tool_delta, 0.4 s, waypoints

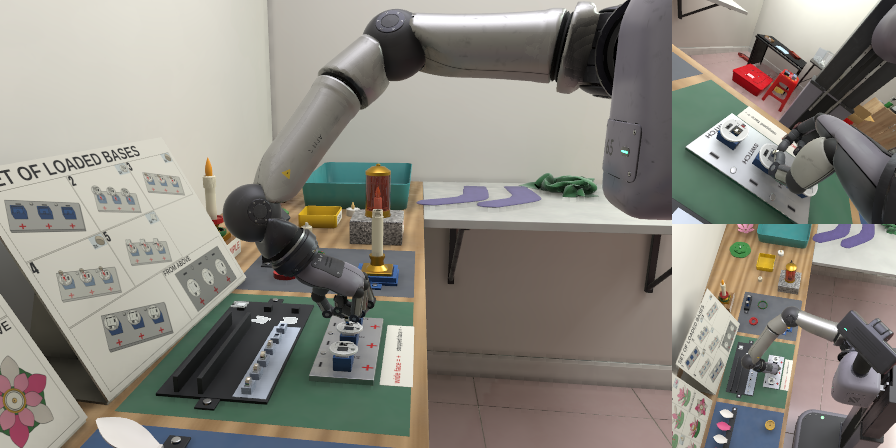R 14 306 673, 11 96 27, 98 -6 -18, 0, tips 14 30 90, 16 44 91, 6 38 54, -8 36 48. Base. Camera 353, 0 25 97, 100 1 0

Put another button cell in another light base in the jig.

R499502505498499507500t500503499i500497498m500500501r500500500 B500500500
